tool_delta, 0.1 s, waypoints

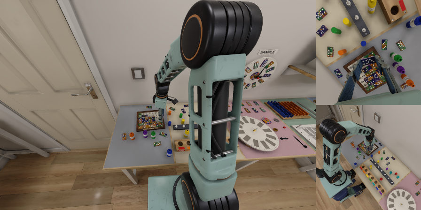R 24 559 452, 1 100 -2, -21 -2 -98, 47. Base. Head -3 45. Camera 1500, 0 71 71, 100 0 0

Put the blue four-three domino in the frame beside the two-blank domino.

R470471526501499470498 B500500500 E502500
